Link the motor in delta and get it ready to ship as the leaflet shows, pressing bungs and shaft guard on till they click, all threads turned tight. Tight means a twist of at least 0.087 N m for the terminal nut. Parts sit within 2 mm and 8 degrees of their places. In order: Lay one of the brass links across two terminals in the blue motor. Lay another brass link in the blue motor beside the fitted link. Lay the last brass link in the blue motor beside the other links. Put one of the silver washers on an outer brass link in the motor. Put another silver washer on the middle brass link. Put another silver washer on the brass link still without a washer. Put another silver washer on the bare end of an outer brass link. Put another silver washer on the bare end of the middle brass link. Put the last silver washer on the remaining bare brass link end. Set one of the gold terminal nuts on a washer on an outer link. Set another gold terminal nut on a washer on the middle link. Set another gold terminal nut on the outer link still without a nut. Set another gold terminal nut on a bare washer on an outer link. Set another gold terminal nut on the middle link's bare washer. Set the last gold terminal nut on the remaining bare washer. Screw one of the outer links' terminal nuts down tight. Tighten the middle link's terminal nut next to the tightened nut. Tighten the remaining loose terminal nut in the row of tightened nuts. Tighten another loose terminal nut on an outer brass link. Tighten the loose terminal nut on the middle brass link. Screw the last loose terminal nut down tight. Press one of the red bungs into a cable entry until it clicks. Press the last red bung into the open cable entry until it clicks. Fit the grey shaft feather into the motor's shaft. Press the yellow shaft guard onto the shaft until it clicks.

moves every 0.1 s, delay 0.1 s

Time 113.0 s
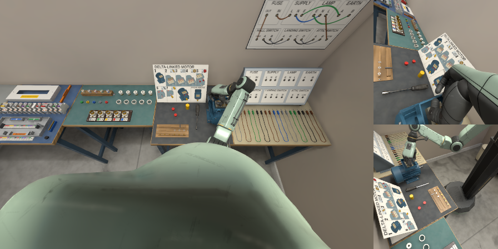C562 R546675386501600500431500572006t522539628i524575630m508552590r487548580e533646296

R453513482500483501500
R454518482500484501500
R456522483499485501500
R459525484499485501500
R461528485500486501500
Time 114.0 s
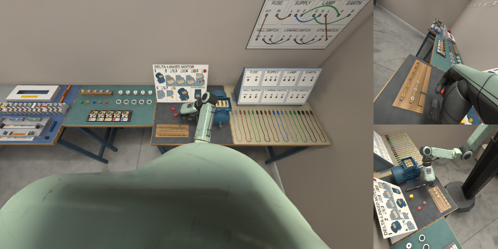C562 R500700368501600500403501524006t522539628i524575630m508552590r487548580e514656283

R466534486500488500500
R468531487500489500500
R473528489500491501500
R482522494500494501500
R491516498
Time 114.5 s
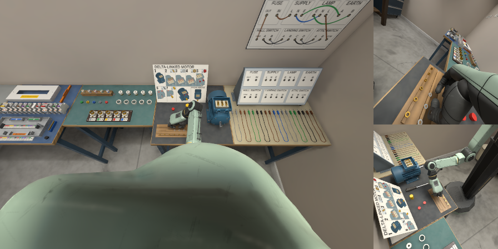C562 R483718361500600500400500503006t522539628i524575630m508552590r487548580e508658280

R498508500
hold
hold
hold
R496504500
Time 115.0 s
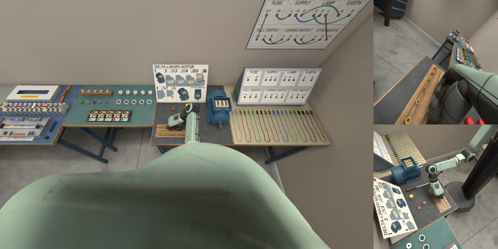C562 R480722361500600500400500501006t522539628i524575630m508552590r487548580e507658280

R494508500
R495508500
R497506500
hold
R500501500
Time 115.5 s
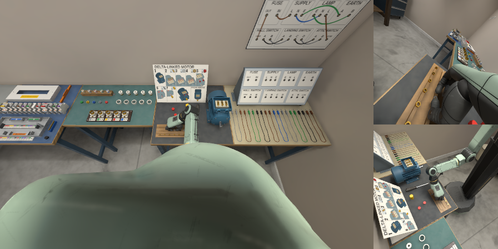C562 R478726360500600500400500501006t522539628i524575630m508552590r487548580e507657280

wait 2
Rt500502500i500499500
Rt500505500i500496500
hold
Ri501495500
Rt500502500i501495500
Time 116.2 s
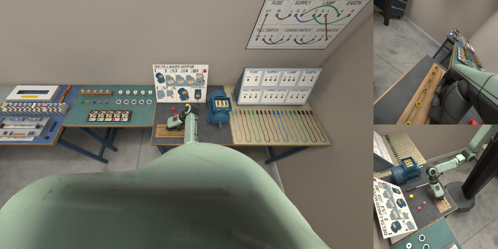C562 R478726360500600500400500501000t522543628i524571630m508552590r487548580e507657280

Rt500502500
Rt500498500i499500500
Rt500501499i500499499m500500498r500500498
Rt500502499i500497499m500500496r500500496
hold
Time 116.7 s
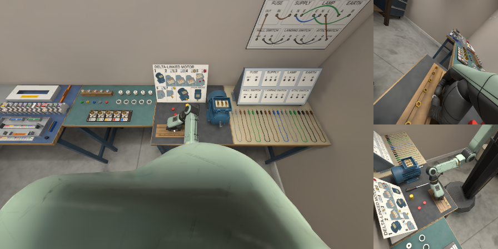C562 R478726360500600500400500501000t522543628i525568630m508552588r487548579e507657280

Rt500500501i500500501m500500502r500500502
Rt500499501
Rt500501500i500499500m500500502r500500502
Rt500503499i500497499m500500497r500501497
Rm500500497r500500496
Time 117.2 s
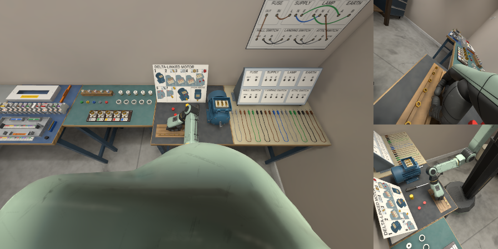C562 R478726360500600500400500501000t522545629i525566630m508552589r487548579e507657280

Rt500500499i500500499r500500498
Rt500496500i499506500m500500502r500499502
Rt500493501i499509501m500500503r500500504
Rt500493501i499508501
hold
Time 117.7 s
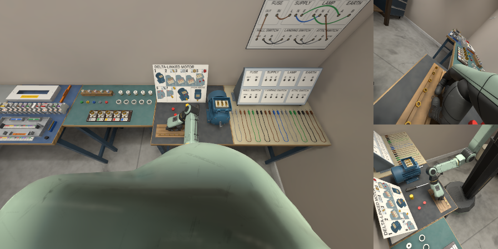C562 R478726360500600500400500501002t522541629i524572630m508552589r487548579e507657280

Rm500500501
hold
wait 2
R501493500
R502486500
R505483500
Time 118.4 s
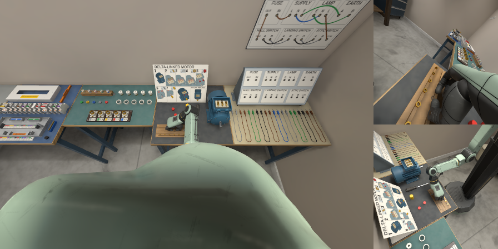C562 R478725360500600500400500501006t522538629i524574630m508552590r487549580e507658280

R507484500
R504490500
R501497500
hold
hold
R500496500
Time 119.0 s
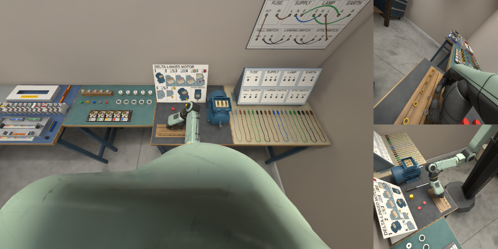C562 R480718360500600500400500501006t522538629i524574630m508552590r487549580e507658280

R500493500
R500495500
hold
hold
hold
Rt500497505i498505507
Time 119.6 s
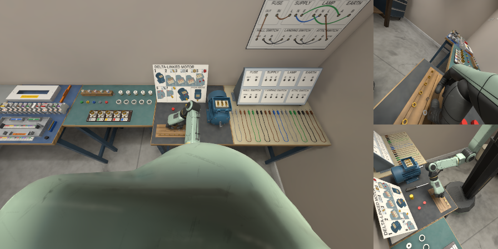C562 R480717360500600500400500501006t522538629i524574630m508552590r487549580e507658280

Rt500483516i496521517
Rt500466520i496539518
Rt498457513i498539510
Rt499467503i500528500
Rt498483498
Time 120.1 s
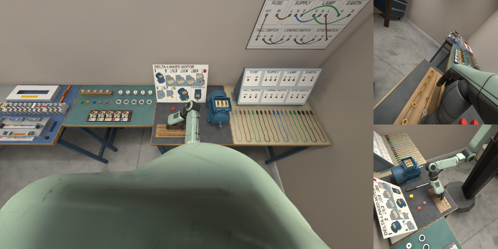C562 R480717360500600500400500501068t521498650i519618650m508552590r487549580e507658280

Rt499493498
hold
hold
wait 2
R500499500500501499500t500507501i500499500
R500499500500502499500t500510501i500495500
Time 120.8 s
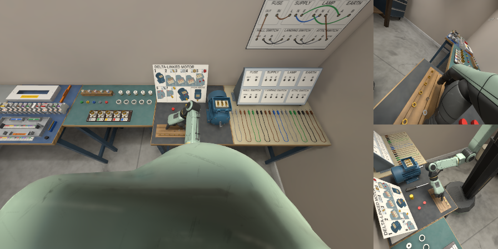C562 R480717360500600500400500501081t520487647i520621650m508552590r487549580e507658280

R500500500500503499500t500512501i500493500
R500500499499503499500t500511501i500494499
R500500499499503499500t500511500
R499500500499503498500t500511500i500495499
R499499500499505498500t500511500i500493500
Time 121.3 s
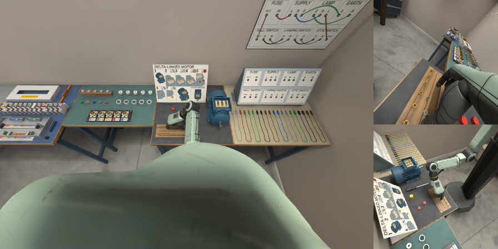C562 R481716360502600499400502506059t520503649i520610650m508552590r487549580e507658279

R500499500499506498500t500511500i500490500
R500499500498506498500t500511500i500489500
R499499500498506497500t500510500i500489500
R499499500499507497500t500509500i500489500
R500500500499508497500t500509500i500489500
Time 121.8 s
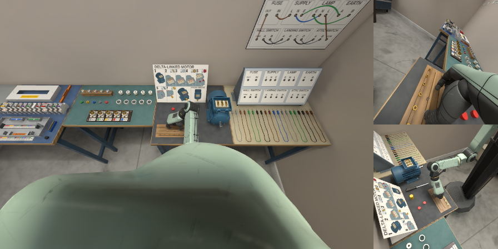C562 R480716360506600495402507516035t520520649i520596650m508552590r487549580e506659277

R500500500498508497500t499509500i500489500
R500500500498508497500t500509500i501489500
R499499500498508497500t500510500i501489500
R499499500498508497500t500505500i500494500
R499499500498508497500t500504500i500495500
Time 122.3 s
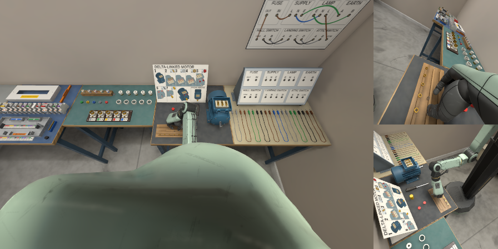C562 R480716360511599491406513531013t520533649i521579650m508552590r487549580e505659275

R500499500498509496500t500500499
R500499500498510496500t500504499i501494499m500500498r500500498
R499499500497510496500t500501500i500499500m500501500r499500500
R499500500497510496500i500498499r499500500
R500499500498510496500t500503499i500496499m500500498r500500498
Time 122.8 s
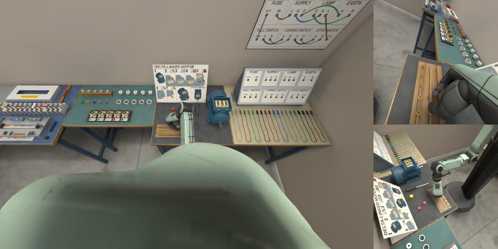C562 R480715360516597483414522546005t520538648i521572650m508552589r487549579e504660274

R500499500498511496500t500501500i500501500m500499500r501500501
R499499500497511496500
R499500500497512495500m500500502
R500500500497512495500
R500499500497512495500
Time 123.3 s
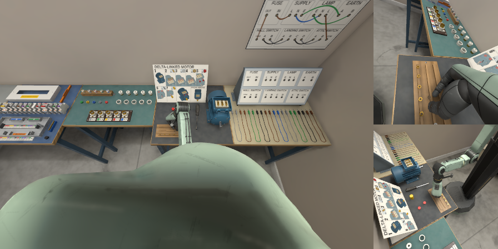C562 R480715359519595475428531562004t520539648i521573650m508552589r487548580e503660274

R500499501497513495500
R499500500497514495500
R499500500496514494500
R500501500496513494500
R500502501497512495500
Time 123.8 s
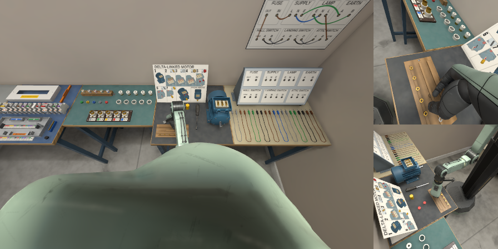C562 R480715359520591463450542576005t520539649i521573650m508552590r487548580e501659275

R500505500498509497500
R500507500499505498500
hold
R500501500
hold
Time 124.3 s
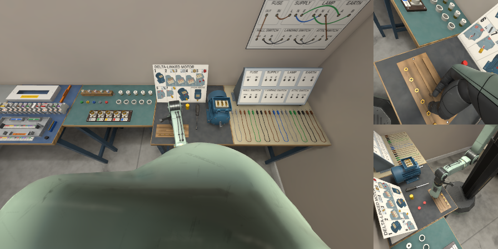C562 R480717359520588457463547580005t520539649i521573650m508552590r487548580e500659277

hold
R500502500
R500504500
R500505500
R500504499
R500502497
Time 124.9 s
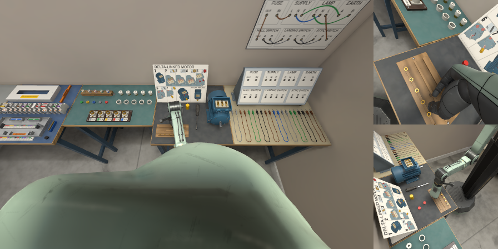C562 R480718359520588457463547580005t520539649i521573650m508552590r487548580e500659277

R500501495
R500500494
R500500494
R500500495
R500498496
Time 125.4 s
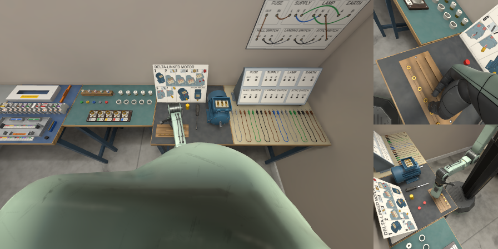C562 R480719356520588457463547580005t520539649i521573650m508552590r487548580e500659274

R500494497
R499491499
R497490505
R496491509
R497495507
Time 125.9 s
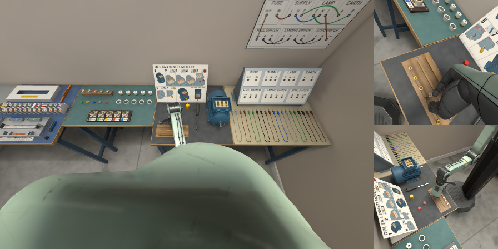C562 R479716356520588458463547580005t520539649i521573650m508552590r487548580e500659274

hold
R500500500
hold
R500499500
R500494500
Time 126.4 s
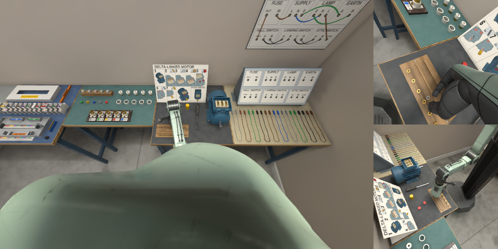C562 R479714358520588457463547580005t520539649i521573650m508552590r487548580e499659276

R500488500
R500486500
R500488500
R500493500
hold
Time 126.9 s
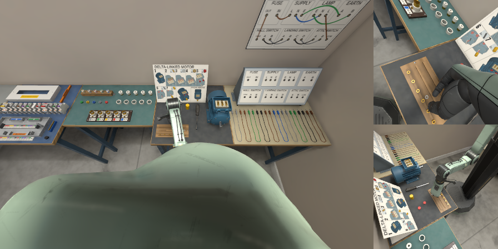C562 R479709358520588458463547580005t520539649i521573650m508552590r487548580e499659277

hold
Ri500501500
Rt500495502i499507502
Rt500481503i499518503
Rt500463502i498538501
